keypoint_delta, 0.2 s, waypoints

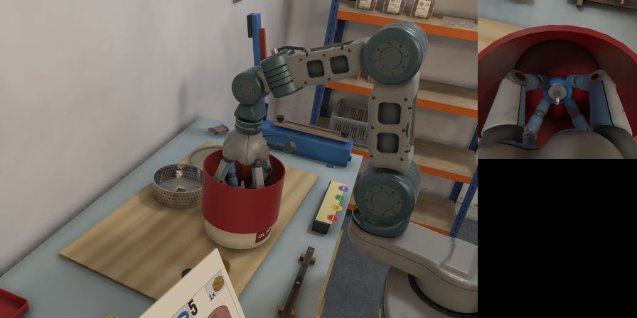R 55 571 865, 0 100 0, -86 -1 -52, 49, tips 0 -34 157, 35 0 157, 0 34 157, -34 0 157. Base. Camera 695, 4 49 87, 100 -9 0

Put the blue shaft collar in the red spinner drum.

R500500500488501492513501508t500503499i494500498m500494498r506500498 B500500500
